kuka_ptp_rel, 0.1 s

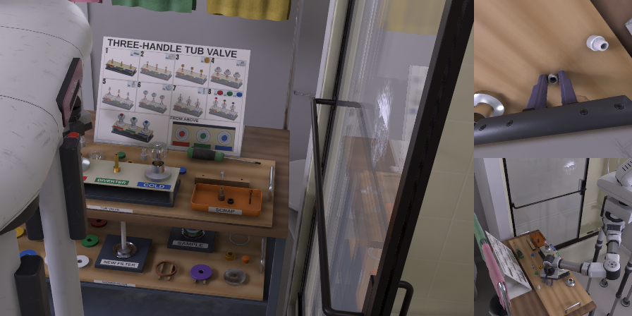R joints -45 90 99 106 92 81 -106, 720 -62 864, -1 0 -100, 71 -71 -1, 21. Torso joints 670. Base. Camera -644 -339 1700, 85 -10 -52, -8 -99 7

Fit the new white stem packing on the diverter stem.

GRIP(18.1)
